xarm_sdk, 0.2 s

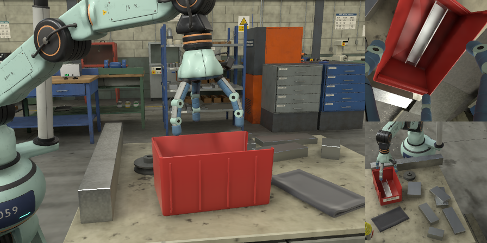R 634 182 174, 9 2 -100, 75 -66 5, 133, tips 0 -75 147, 64 37 147, -64 37 147. Camera 1012 -357 325, -61 76 -22, 78 63 -1
arm.set_servo_cartesian([634.2, 182.4, 173.9, 177.0, -4.1, 49.2])
arm.set_gripper_position(796)
arm.move_thumb(0.0, -75.4, 147.2)
arm.move_index(64.0, 37.3, 147.4)
arm.move_middle(-64.2, 37.3, 147.5)

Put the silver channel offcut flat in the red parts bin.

arm.set_servo_cartesian([613.5, 175.9, 190.1, 178.8, -1.1, 49.1])
arm.set_gripper_position(850)
arm.move_thumb(0.0, -82.3, 146.6)
arm.move_index(70.7, 41.4, 146.5)
arm.move_middle(-70.9, 41.3, 146.5)
